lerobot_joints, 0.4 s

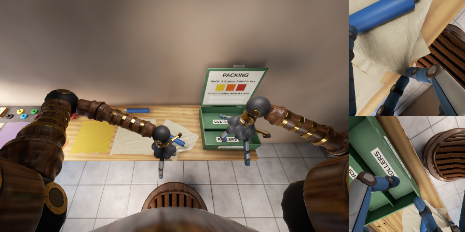R joints 83 71 -107 141 -115 94 135, 416 -317 190, 0 0 -100, -25 97 0, 49, tips 0 -34 179, 146 0 157, 0 34 179, -143 0 160. L joints 34 72 -126 130 -128 77 8, 367 55 55, 0 0 -100, -15 -99 0, 0, tips 0 13 178, 127 0 171, 0 -7 174, -127 0 171. Torso joints 462. Base. Head 0 56. Camera 107 -2 874, 56 0 -83, 0 -100 0
{"right_j1.pos": 83.1, "right_j2.pos": 70.7, "right_j3.pos": -107.2, "right_j4.pos": 140.5, "right_j5.pos": -115.4, "right_j6.pos": 94.4, "right_j7.pos": 134.6, "right_grip.pos": 25, "right_thumb_x.pos": 0.0, "right_thumb_y.pos": -34.3, "right_thumb_z.pos": 178.5, "right_index_x.pos": 146.1, "right_index_y.pos": -0.1, "right_index_z.pos": 157.5, "right_middle_x.pos": -0.1, "right_middle_y.pos": 34.5, "right_middle_z.pos": 179.1, "right_ring_x.pos": -142.9, "right_ring_y.pos": -0.1, "right_ring_z.pos": 160.4, "left_j1.pos": 33.8, "left_j2.pos": 72.0, "left_j3.pos": -126.0, "left_j4.pos": 130.1, "left_j5.pos": -127.9, "left_j6.pos": 76.7, "left_j7.pos": 8.3, "left_grip.pos": 0, "left_thumb_x.pos": 0.0, "left_thumb_y.pos": 12.6, "left_thumb_z.pos": 177.6, "left_index_x.pos": 126.8, "left_index_y.pos": 0.0, "left_index_z.pos": 171.4, "left_middle_x.pos": -0.5, "left_middle_y.pos": -6.9, "left_middle_z.pos": 174.3, "left_ring_x.pos": -127.1, "left_ring_y.pos": 0.0, "left_ring_z.pos": 171.5, "t1.pos": 461.9, "forward.pos": 0.0, "left.pos": 0.0, "turn_left.pos": 0.0, "pan.pos": -0.1, "tilt.pos": 56.0}

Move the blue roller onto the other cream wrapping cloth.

{"right_j1.pos": 83.1, "right_j2.pos": 70.7, "right_j3.pos": -107.2, "right_j4.pos": 140.5, "right_j5.pos": -115.4, "right_j6.pos": 94.4, "right_j7.pos": 134.6, "right_grip.pos": 25, "right_thumb_x.pos": 0.0, "right_thumb_y.pos": -34.4, "right_thumb_z.pos": 178.5, "right_index_x.pos": 146.2, "right_index_y.pos": -0.1, "right_index_z.pos": 157.7, "right_middle_x.pos": -0.2, "right_middle_y.pos": 34.8, "right_middle_z.pos": 178.7, "right_ring_x.pos": -147.0, "right_ring_y.pos": -0.1, "right_ring_z.pos": 156.3, "left_j1.pos": 33.9, "left_j2.pos": 72.0, "left_j3.pos": -126.0, "left_j4.pos": 130.2, "left_j5.pos": -127.9, "left_j6.pos": 76.8, "left_j7.pos": 8.3, "left_grip.pos": 10, "left_thumb_x.pos": 0.0, "left_thumb_y.pos": 19.1, "left_thumb_z.pos": 179.2, "left_index_x.pos": 146.1, "left_index_y.pos": 0.0, "left_index_z.pos": 157.8, "left_middle_x.pos": -0.3, "left_middle_y.pos": -20.2, "left_middle_z.pos": 179.0, "left_ring_x.pos": -145.9, "left_ring_y.pos": 0.0, "left_ring_z.pos": 157.7, "t1.pos": 461.9, "forward.pos": 0.0, "left.pos": -0.1, "turn_left.pos": 0.0, "pan.pos": 0.0, "tilt.pos": 56.0}
